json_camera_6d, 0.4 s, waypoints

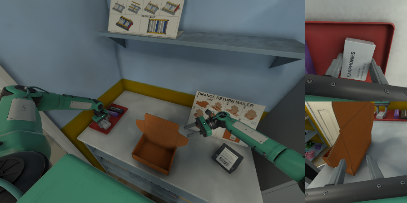R 207 180 684, -91 38 20, -10 -65 75, 45. L -388 180 923, -1 75 66, -53 56 -63, 55. Base. Camera 767, 0 -75 -66
{"right": {"position": [0.207, 0.180, 0.684], "rotation": [-0.412, -0.662, -0.626, -0.104, -0.648, 0.754], "gripper": 0.045}, "left": {"position": [-0.388, 0.180, 0.923], "rotation": [0.846, 0.357, -0.395, -0.533, 0.560, -0.635], "gripper": 0.055}, "base": [0.000, 0.000, 0.000]}

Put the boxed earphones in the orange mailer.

{"right": {"position": [0.207, 0.180, 0.685], "rotation": [-0.412, -0.662, -0.626, -0.104, -0.648, 0.754], "gripper": 0.045}, "left": {"position": [-0.381, 0.150, 0.890], "rotation": [0.831, 0.372, -0.414, -0.556, 0.547, -0.626], "gripper": 0.053}, "base": [0.000, 0.000, 0.000]}
